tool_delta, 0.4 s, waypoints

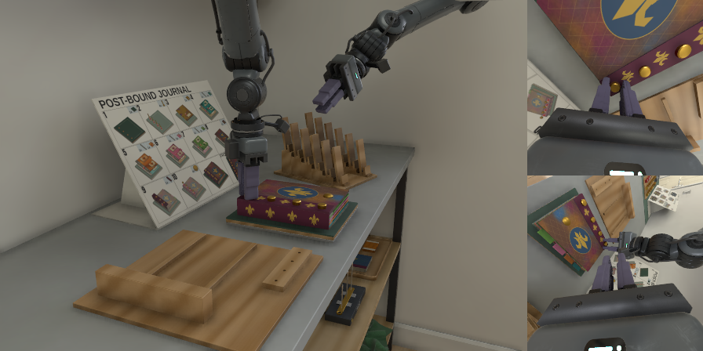R 129 160 1057, -59 54 -59, -35 -84 -41, 13. L -34 330 958, 0 100 0, 40 0 -92, 21. Base. Camera 1220, 0 29 96, 100 1 0

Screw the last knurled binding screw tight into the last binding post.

R500500500 L500500498500500500511 B500500500
